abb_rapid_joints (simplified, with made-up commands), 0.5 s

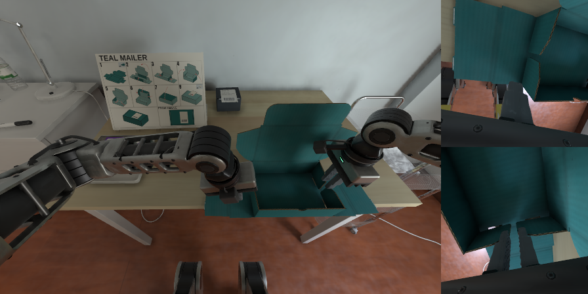R joints 56 76 -69 122 76 -83 -45, 348 -316 809, 2 0 -100, 100 1 2, 14. L joints 61 18 -79 122 60 -89 97, 296 -45 830, 8 -30 -95, -2 -96 29, 0. Torso joints 344. Base. Head 0 48. Camera 117 2 1215, 67 0 -74, 0 -100 0
T_ROB_R: MoveAbsJ [56.4,75.6,-69.5,121.7,76.0,-83.3,-45.0], v10, fine, tool0;
T_ROB_R: g_MoveTo 14.3;
T_ROB_L: MoveAbsJ [60.8,17.8,-79.0,122.3,59.8,-89.0,96.9], v10, fine, tool0;
T_ROB_L: g_MoveTo 0.0;
Set_torso [343.5];
Set_base [0.0,0.0,0.0];
Set_head [-0.1,48.0];

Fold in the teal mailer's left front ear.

T_ROB_R: MoveAbsJ [55.3,75.1,-70.5,120.6,75.3,-82.3,-45.4], v20, fine, tool0;
T_ROB_R: g_MoveTo 19.2;
T_ROB_L: MoveAbsJ [44.5,57.3,-80.5,134.5,53.4,-48.9,72.9], v400, fine, tool0;
Set_torso [341.8];
